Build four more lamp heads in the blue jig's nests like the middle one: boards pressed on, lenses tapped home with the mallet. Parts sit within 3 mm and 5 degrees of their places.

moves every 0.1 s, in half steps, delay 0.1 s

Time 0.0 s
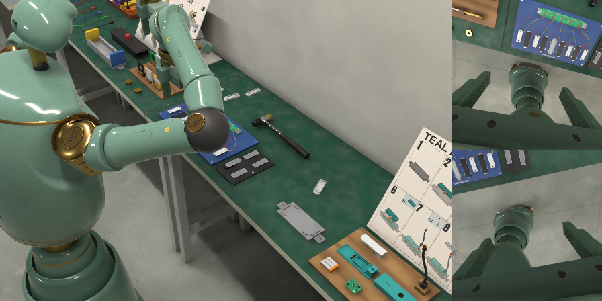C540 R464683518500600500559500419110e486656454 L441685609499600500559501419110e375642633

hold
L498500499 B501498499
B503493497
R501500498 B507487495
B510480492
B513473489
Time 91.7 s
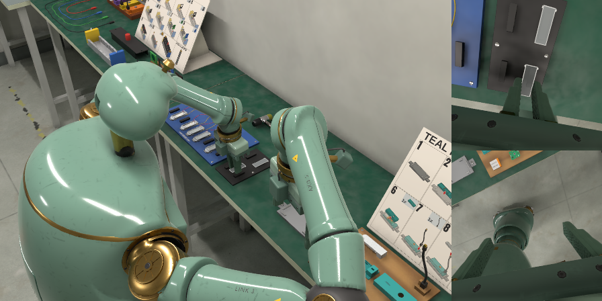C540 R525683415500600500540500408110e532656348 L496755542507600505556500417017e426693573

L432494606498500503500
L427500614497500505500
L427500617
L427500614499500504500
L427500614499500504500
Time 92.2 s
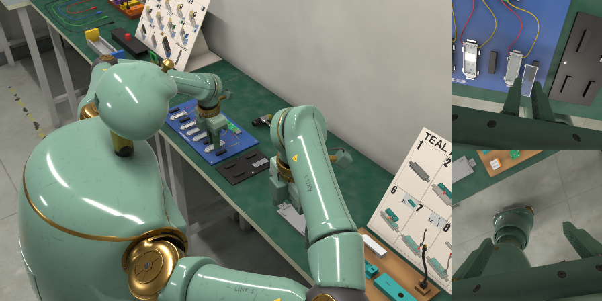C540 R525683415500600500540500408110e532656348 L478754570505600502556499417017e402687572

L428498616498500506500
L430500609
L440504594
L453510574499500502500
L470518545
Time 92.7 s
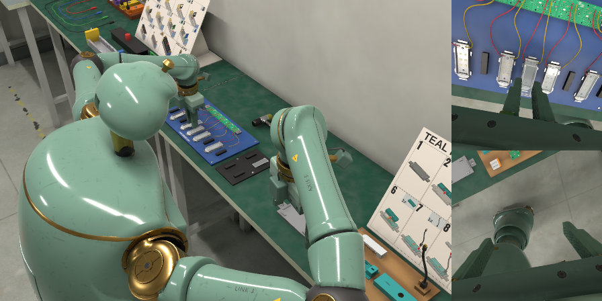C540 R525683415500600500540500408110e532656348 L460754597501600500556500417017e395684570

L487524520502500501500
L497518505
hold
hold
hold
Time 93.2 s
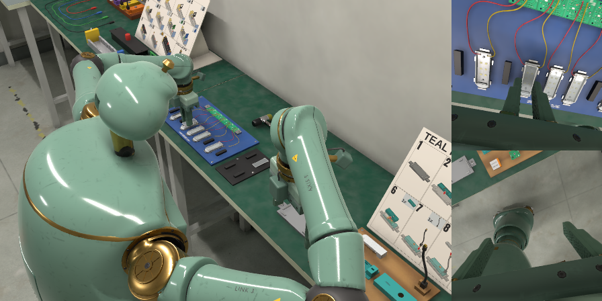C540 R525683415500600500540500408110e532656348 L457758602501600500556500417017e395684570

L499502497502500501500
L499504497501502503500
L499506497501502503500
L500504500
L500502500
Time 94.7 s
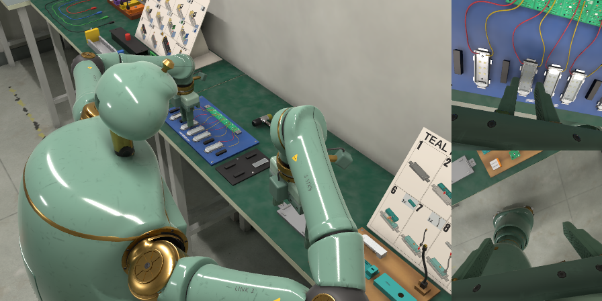C540 R525683415500600500540500408110e532656348 L458756601499600501555501417026e395684570

L556486444501500498500
L579494425
L592496412501500496500
L595498407502500494500e564518511
L596498405502500494500e573516510
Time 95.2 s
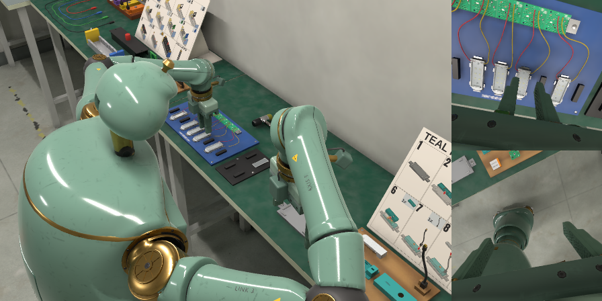C540 R525683415500600500540500408110e532656348 L479754581502600503555501417026e407688573

L598496407502500494500e587514507
L596498405501500496500e593520501
L595498407501500496500
L591500409501500496500
L581500422501500496500
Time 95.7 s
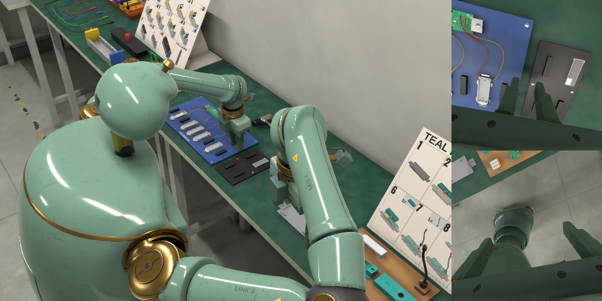C540 R525683415500600500540500408110e532656348 L504754557505600504555500417026e431693572

L565502438
L541508460501500498500
L519514479
L506512492
L501504498
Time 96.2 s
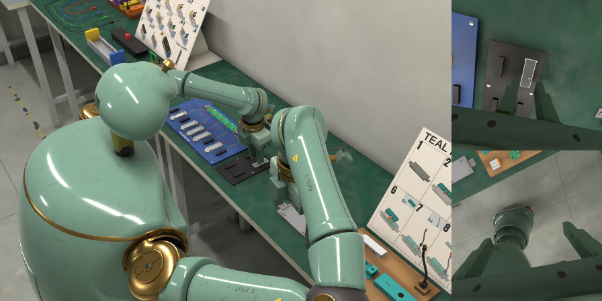C540 R525683415500600500540500408110e532656348 L514757548507600505556501417026e443696569

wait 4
L497498501
hold
hold
hold
L502504504
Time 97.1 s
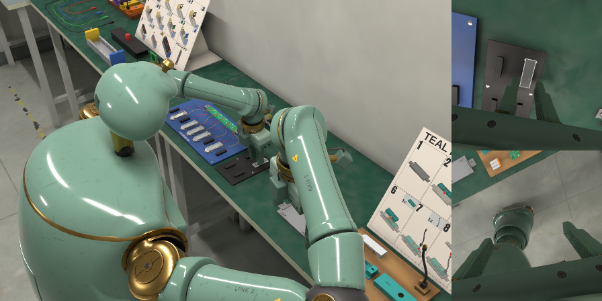C540 R525683415500600500540500408110e532656348 L514757548507600505555500417026e442696569

L504508508
L504510505
L502510501
L500512500
L500512500
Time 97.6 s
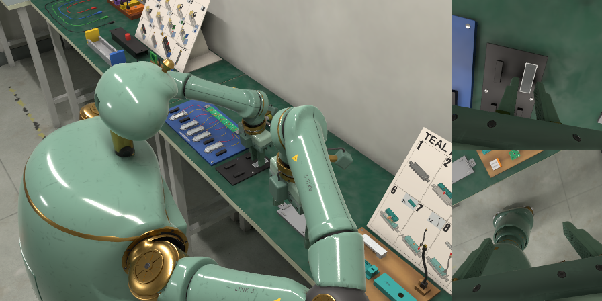C540 R525683415500600500540500408110e532656348 L515759549507600505555500417026e443697569

L498508499
L498506499
hold
L500500500500500500489
hold
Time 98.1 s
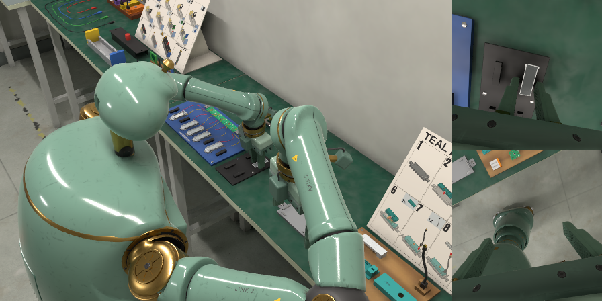C540 R525683415500600500540500408110e532656348 L515761549507600505555500417020e443698569

hold
hold
L500496500
L497484501
L494470506
L477466521
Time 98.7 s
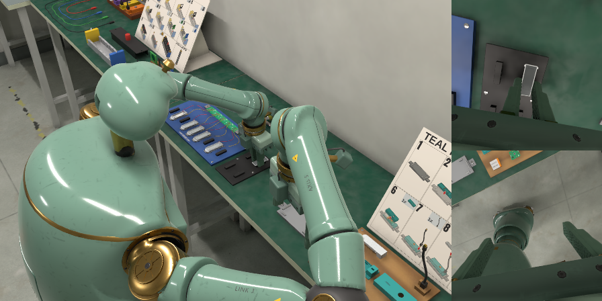C540 R525683415500600500540500408110e532656348 L514758549507600505555500417017e442696569

L458470542
L434480567
L419492583499500502500
L410498589498498503500
L409500591498498503500
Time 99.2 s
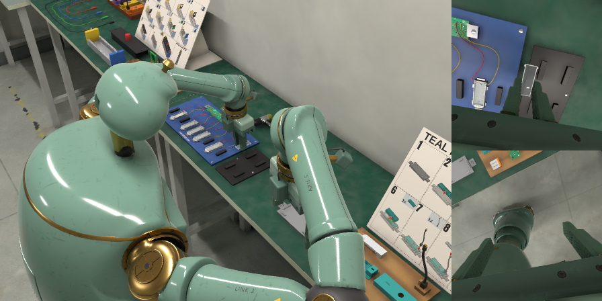C540 R525683415500600500540500408110e532656348 L500754564506600504556500417017e428693573

L409500591498500503500
L409500591498500503500
L410500592
L410500592499498504500
L410498592499498504500
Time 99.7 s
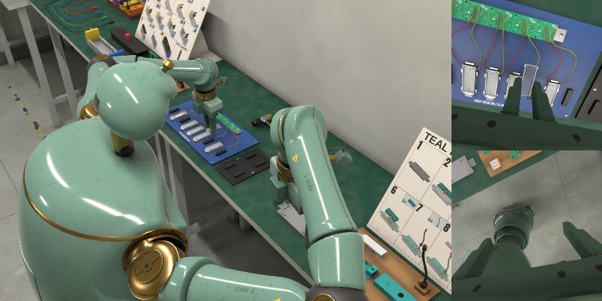C540 R525683415500600500540500408110e532656348 L474754590504600502556500417017e403687572

L410500589498500503500
L411500587498500503500
L416500583
L429504571
L446512556
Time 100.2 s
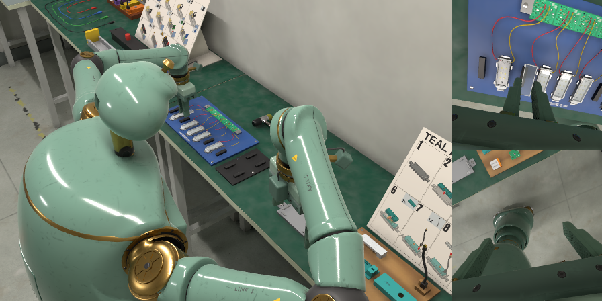C540 R525683415500600500540500408110e532656348 L452754612501600500557499418017e394684570

L469520532
L487522513
L496516502
hold
L501500498502500501500
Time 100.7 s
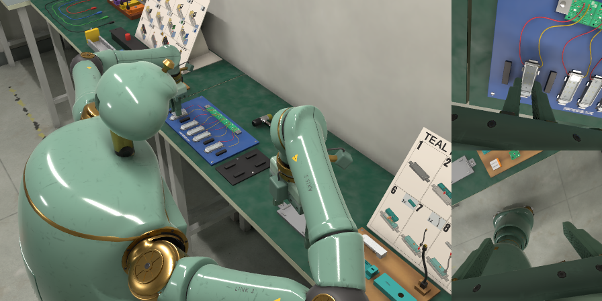C540 R525683415500600500540500408110e532656348 L447758617501600500557500418017e395684570

L501498498
hold
hold
hold
L498502499497500501500
L497504498493500500500
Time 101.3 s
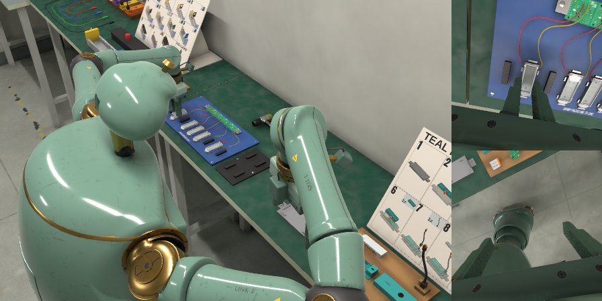C540 R525683415500600500540500408110e532656348 L447758616501600501557500417017e395684570

L498504496494500501500
L498504499
hold
L500502500
hold
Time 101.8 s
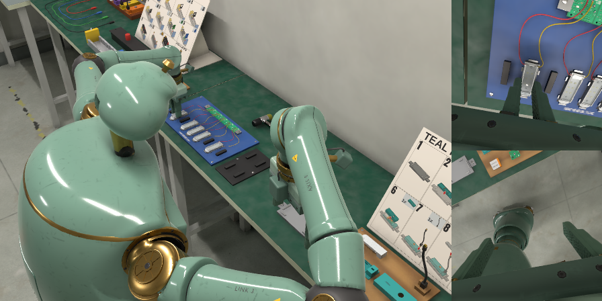C540 R525683415500600500540500408110e532656348 L447759616500600498557498418017e396685570

L498500499500500500504
hold
L498498499500500500504
L500496500
L500490500
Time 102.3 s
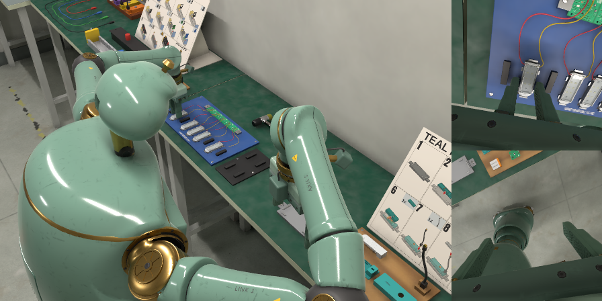C540 R525683415500600500540500408110e532656348 L447759616500600498557498418026e396685570

L500480500
L498468499
L498452499
L498442499500500500507
L500450500
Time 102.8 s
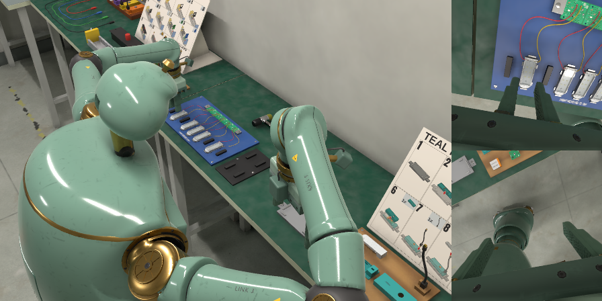C540 R525683415500600500540500408110e532656348 L447750616500600498557498418033e394683570

L500466500
L500484500
hold
hold
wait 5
B501498501
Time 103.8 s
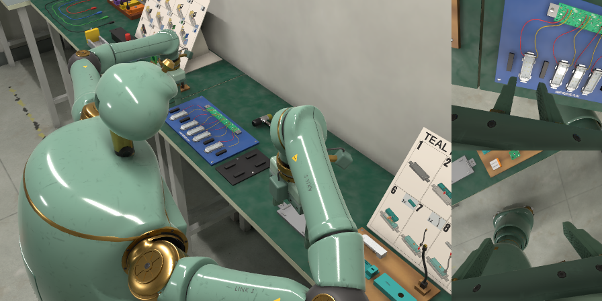C540 R525683415500600500540500408110e532656348 L447745616500600498557498418033e394682570

B505494504
B510488510
B515482515
B520476519
B524472522
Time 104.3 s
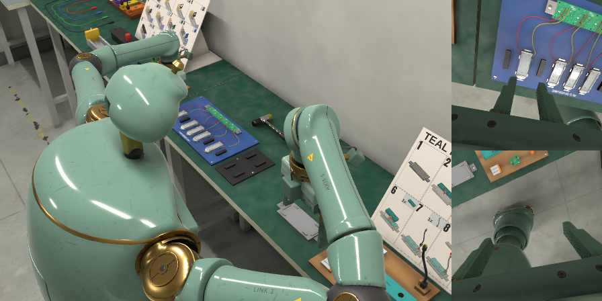C540 R534683415500600500544500410110e544656349 L448745613500600498560498420033e397682564

B526470524
L501500498 B527468525
B527468525
B526470525
B524473522
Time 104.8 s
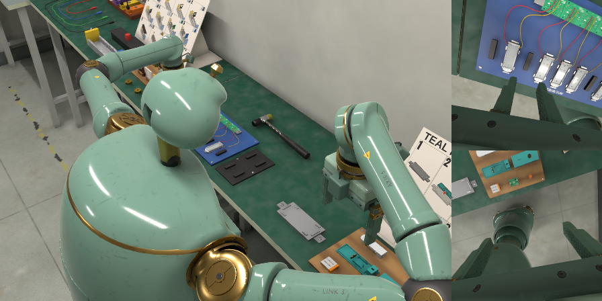C540 R554683416500600500552500414110e570656351 L451745605500600498567498426033e404682552

B521476519
B516481515
B510488510
B505494504
hold
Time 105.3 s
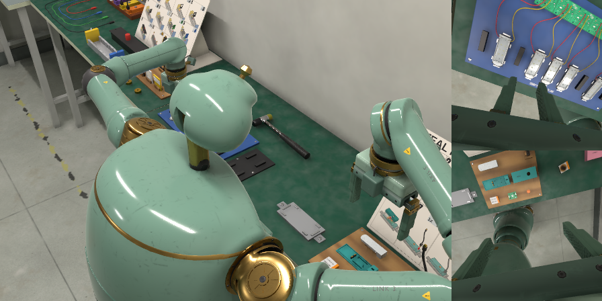C540 R565683418499600500556500417110e584656353 L453745602500600498570498429033e408682547

hold
hold
L514500497500498500500
L533500498501494498500
L562502498506480494500
